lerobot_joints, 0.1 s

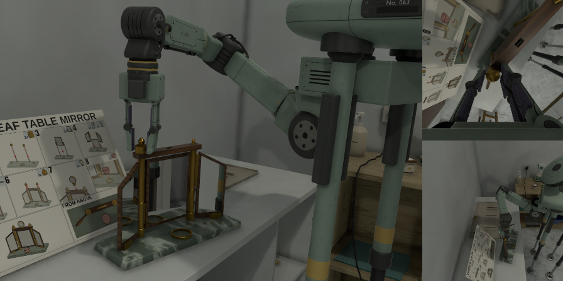R joints 1 117 -73 110 -59 95 164, 420 365 231, 0 0 -100, -75 -66 0, 33. Torso joints 615. Base. Camera -332 839 428, 73 -65 -21, -66 -75 5
{"j1.pos": 0.9, "j2.pos": 116.6, "j3.pos": -72.7, "j4.pos": 110.3, "j5.pos": -59.1, "j6.pos": 95.3, "j7.pos": 163.5, "grip.pos": 27, "t1.pos": 615.3, "forward.pos": 0.0, "left.pos": 0.0, "turn_left.pos": 0.0}

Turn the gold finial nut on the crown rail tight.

{"j1.pos": 0.8, "j2.pos": 116.2, "j3.pos": -72.5, "j4.pos": 110.3, "j5.pos": -59.3, "j6.pos": 95.6, "j7.pos": 161.7, "grip.pos": 33, "t1.pos": 615.4, "forward.pos": 0.0, "left.pos": 0.0, "turn_left.pos": 0.0}
